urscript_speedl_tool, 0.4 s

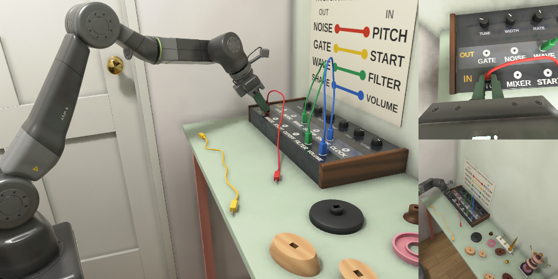R 145 327 1032, 49 86 12, 23 0 -97, 12. Base. Camera 401, -3 38 92, 100 8 0

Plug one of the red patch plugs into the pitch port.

speedl(in_tool([0.000, -0.002, 0.000, 0.00, 0.00, 0.00]), a=5)
rq_move(205)
set_base([0.000, 0.000, 0.000])
